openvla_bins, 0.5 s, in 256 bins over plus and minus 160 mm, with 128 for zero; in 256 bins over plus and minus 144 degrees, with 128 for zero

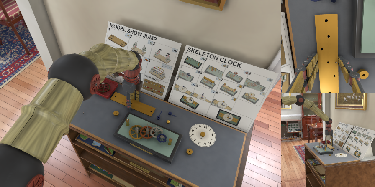R -40 42 1085, -1 63 78, -45 69 -57, 53. Base. Camera 895, 1 -64 -77

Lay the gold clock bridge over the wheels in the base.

137 109 71 128 128 128 85 128 128 128
